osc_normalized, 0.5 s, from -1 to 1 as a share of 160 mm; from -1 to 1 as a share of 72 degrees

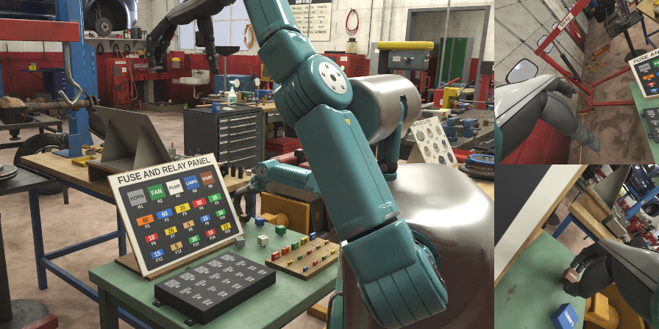R 477 -744 38, 1 -2 -100, 80 -61 2, 32, tips 15 24 124, 24 70 125, 6 70 125. L 455 -19 608, 10 0 -100, -100 0 -10, 96, tips 15 12 123, 21 -106 124, 4 -106 125. Base. Camera 171 824 639, 18 -95 -25, -98 -19 2

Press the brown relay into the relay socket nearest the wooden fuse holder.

[0.002, -0.001, 0.008, 0.000, 0.000, 0.000, 0.80, 0.004, 0.076, -0.017, -0.003, -0.049, -0.005, 0.000, -0.044, -0.008, 0.000, 0.000, 0.000, 0.000, 0.000, 0.000, -1.00, 0.000, 0.000, 0.000, 0.000, 0.000, 0.000, 0.000, 0.000, 0.000, 0.000, 0.000, 0.000]
